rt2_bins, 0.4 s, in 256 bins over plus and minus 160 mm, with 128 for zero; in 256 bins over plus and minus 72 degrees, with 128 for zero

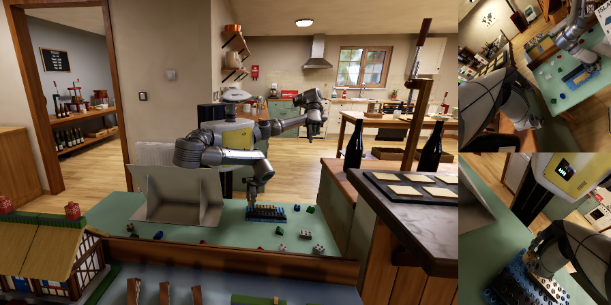R 386 -120 52, 0 -1 -100, -89 46 0, 21, tips 15 30 133, 26 69 136, 4 65 134, -11 46 61. L 462 201 340, 0 0 -100, -71 71 0, 34, tips 13 -16 134, 16 -85 135, 7 -47 80, -11 -44 71. Base. Camera 1141 -847 637, -75 58 -30, 61 79 0

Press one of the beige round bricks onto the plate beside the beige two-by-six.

0 128 128 119 128 128 128 255 128 127 131 129 128 129 128 126 130 128 128 128 128 128 128 128 128 128 171 128 128 128 128 128 128 128 128 128 128 128 128 128 128 128
